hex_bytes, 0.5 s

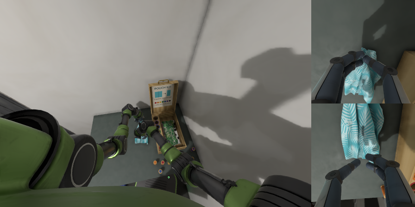R -124 930 295, 1 100 -1, 99 -1 16, 11, tips 0 -15 145, 12 14 147, -12 14 147. L -159 969 476, 0 100 0, 99 0 17, 0, tips 0 8 144, 12 -5 144, -12 -6 145. Base. Camera 1016, 0 82 58, 100 0 0

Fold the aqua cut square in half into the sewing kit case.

80D7DA85E7F68047FFE7C800800800800800800800800800800800800800800800FFF800800800800800800800800800800800800
